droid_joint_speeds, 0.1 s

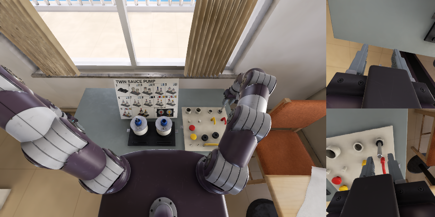R joints 29 59 16 60 -1 46 -28, 514 -437 127, 0 -1 -100, 0 -100 1, 32. L joints 53 25 17 112 0 27 -52, 274 466 215, -1 -1 -100, 2 -100 1, 54. Torso joints 811. Base. Head 0 58. Camera 12 0 864, 53 0 -85, 0 -100 0

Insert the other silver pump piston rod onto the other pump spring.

[-0.03, 0.25, 0.00, -0.16, 0.00, -0.08, 0.03, 0.66, 0.00, 0.00, 0.00, 0.00, 0.00, 0.00, 0.00, 0.43, 0.001, 0.000, 0.000, 0.00, 0.00, 0.00]
